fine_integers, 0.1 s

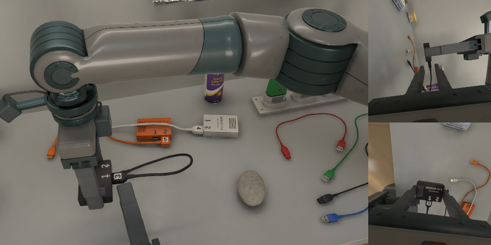R 758 2 119, 0 0 -100, 64 -77 0, 79. L 693 0 113, 77 -64 0, 0 0 100, 32. Camera 427 256 662, 36 -60 -72, -86 -52 0
75808,186,11902,-29517,-10663,17,7910,69270,47,11306,14639,6792,6816,3244

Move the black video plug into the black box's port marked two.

75831,195,11901,-29516,-10669,33,6928,71310,-1747,11304,14684,6647,6739,3244
